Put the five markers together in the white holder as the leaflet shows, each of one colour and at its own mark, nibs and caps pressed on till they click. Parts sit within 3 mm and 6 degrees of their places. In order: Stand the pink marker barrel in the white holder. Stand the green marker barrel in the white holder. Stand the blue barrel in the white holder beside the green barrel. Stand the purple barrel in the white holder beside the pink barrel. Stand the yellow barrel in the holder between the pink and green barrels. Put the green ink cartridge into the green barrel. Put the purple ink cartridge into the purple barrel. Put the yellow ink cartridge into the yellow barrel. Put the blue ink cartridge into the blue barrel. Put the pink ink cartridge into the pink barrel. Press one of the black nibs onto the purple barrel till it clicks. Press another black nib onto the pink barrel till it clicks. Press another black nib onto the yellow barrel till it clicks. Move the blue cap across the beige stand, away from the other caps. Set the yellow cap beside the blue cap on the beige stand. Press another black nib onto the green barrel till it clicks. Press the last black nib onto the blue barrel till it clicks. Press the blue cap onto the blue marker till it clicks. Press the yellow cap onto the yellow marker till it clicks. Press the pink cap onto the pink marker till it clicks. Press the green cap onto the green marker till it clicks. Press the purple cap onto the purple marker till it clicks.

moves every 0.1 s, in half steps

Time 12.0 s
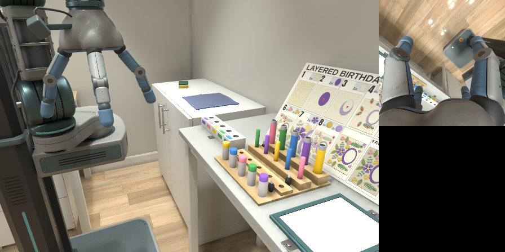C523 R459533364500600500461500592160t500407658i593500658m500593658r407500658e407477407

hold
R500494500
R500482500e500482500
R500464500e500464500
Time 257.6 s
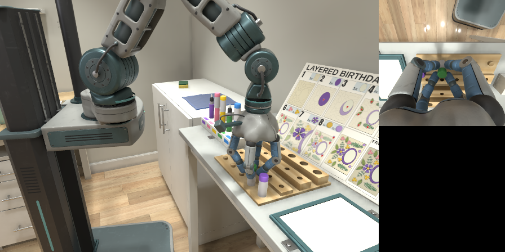C523 R540587389500600500541500591020t500482658i521500657m500521657r481500657e489472401

R500506500t500505500i496500500m500496500r505500500
Rt500500499i496500500m500501500r499500500
Rt500509495i487500494m500487494r513500493
Rt500518489i474500484m500474484r527500483
Rt500525485i465500475m500464475r536500474
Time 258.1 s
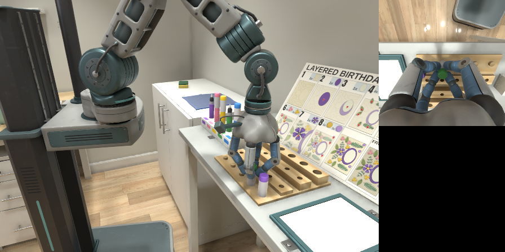C523 R540588389500600500541500591016t500485656i518500657m500520657r483500657e489473401

Rt500518490i472500482m500471482r528500482
R500494500t500515492i476500485m500474485r524500485
R500484500
R499464507
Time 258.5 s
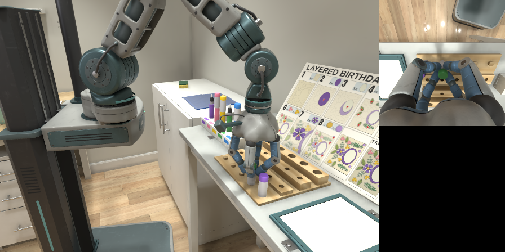C523 R540586389500600500541500591015t500485656i518500657m500519657r484500656e488472402

R498442517e465480510
R497430536
R495428557t500517490i472501481m500470481r527501482
R497432577t500520488i469501478m500467478r530501479
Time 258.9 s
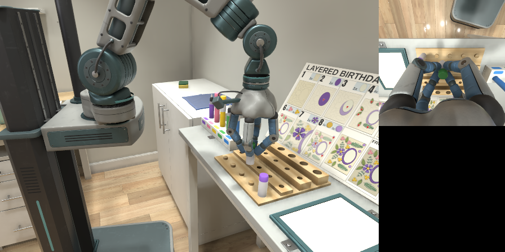C523 R539573396500600500541500591015t500485656i518500657m500519657r484500656e480467406

R496438587t500522487i466501475m500464475r533501477
R493444591r533501477
R492450593i466501476r533501477
R493450595t500521487i466501476r533501477
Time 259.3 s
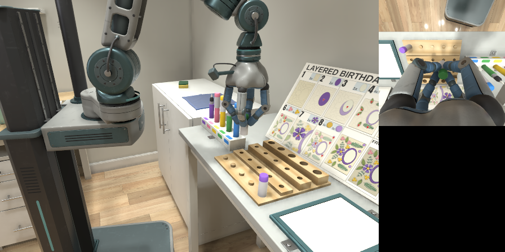C523 R538561415500600500541500591015t500486656i517500657m500519657r484500656e473462413

R493452595
R493452595
R495454594i466501475r533501477
R494456597
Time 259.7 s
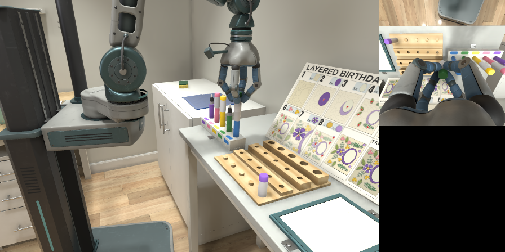C523 R536551435500600500541500591015t500486656i518500657m500519657r484500656e470460419

R494462597
R494478592i466501475m500464474r533501477
R493496579i466501475r533501477
R495514557i466501475r533501477
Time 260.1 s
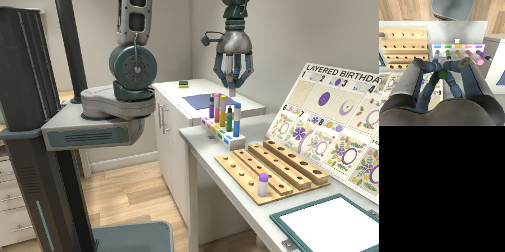C523 R535546454500600500541500591015t500486656i518500657m500519657r484500656e472460425

R497528536i466502475r533502477
R501530518i466502475r533502477
R499522507i465502475r533502477
R500514500i465502475r533502477
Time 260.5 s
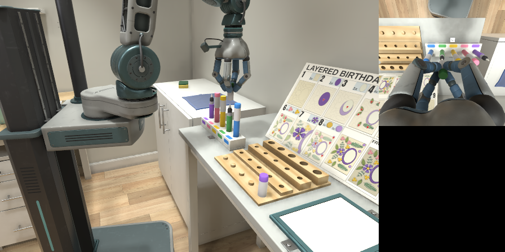C523 R534551459500600500541500591015t500486656i517500657m500519657r484500656e475460428

R499506498i465502475r533502477
R500502500i465502475r533502477
Ri465502475r533502478
Rt500520488i465502475r532502478
Ri465502475r532502478
Ri465502475r533502477
Ri465502475r533502477
Ri465502474r533502477
R500502500i465502474r532502477
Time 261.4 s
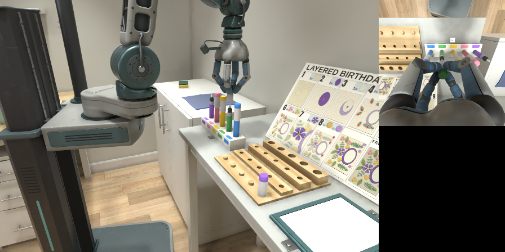C523 R534552459500600500541500591015t500486656i517500657m500519657r484500656e475460428

R500512500i465502474r532503477
R499524498i465503474r532503477
R499534498i465503474r533503477
R500536500i465503474m501463473r532503477
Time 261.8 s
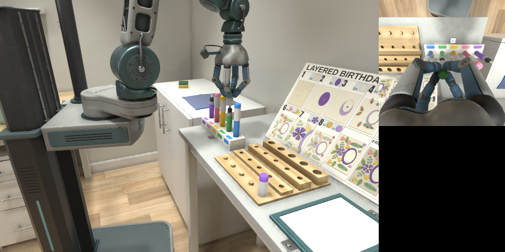C523 R534556459500600500541500591015t500486656i517500657m500519657r484500656e476461429

R500536500i465503474r532503477
R500534500i465503474r532503477
R500528500i465503474r532503477
R500522500i465503474r532503477
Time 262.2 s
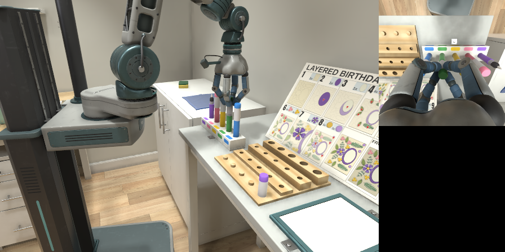C523 R534563459500600500541500591015t500485656i517500657m500519657r484500656e479462430

R500518500i465503474r532503477
R500516500i465503474r532503477
R497518499t500520489i465503474m501464474r532503478
R499518498i465503474r532503478
